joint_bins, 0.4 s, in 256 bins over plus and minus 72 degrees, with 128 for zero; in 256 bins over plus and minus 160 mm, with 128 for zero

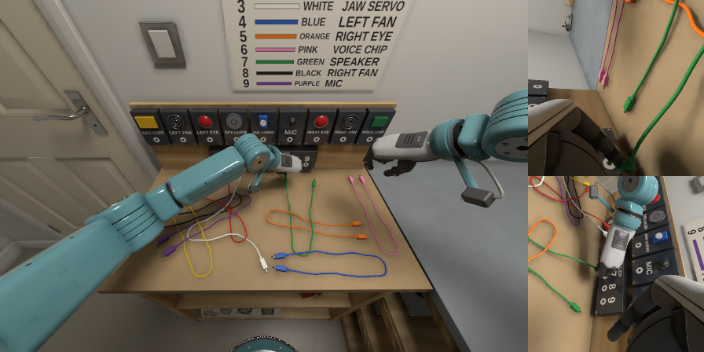R joints 136 74 -120 129 75 -49 -1, 490 -272 194, 35 -24 -91, 57 82 0, 11, tips 15 29 124, 15 66 126, 6 43 74. L joints 69 7 -64 76 45 -51 -40, 626 -72 58, 60 2 -80, -4 100 0, 0, tips 15 -37 124, 16 -58 125, 6 -35 72. Torso joints 239. Base. Head 0 46. Camera 177 0 494, 70 0 -72, 0 -100 0

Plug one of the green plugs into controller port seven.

128 128 128 128 128 128 128 28 128 128 128 128 128 128 128 128 128 130 126 129 120 132 131 122 1 128 128 128 128 128 128 128 128 128 128 128 128 128 128 128
